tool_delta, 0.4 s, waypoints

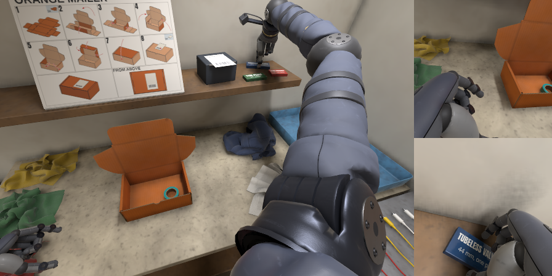R 223 277 799, 0 100 0, 16 0 99, 36, tips 15 12 124, 15 82 125, 6 43 74, -10 41 66, -21 39 59. L -381 495 151, 62 72 30, 44 0 -90, 47, tips 15 -4 125, 16 -88 126, 6 -44 74, -10 -41 66, -22 -39 60. Base. Head -48 42. Camera 1467, 0 67 74, 100 0 0

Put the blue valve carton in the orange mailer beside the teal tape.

R501500507500500499497t500504500i500497500m500500501r500500500l500500500 L500500500500500500501t500500500i500500500m500500500r500500499l500500500 B500500500
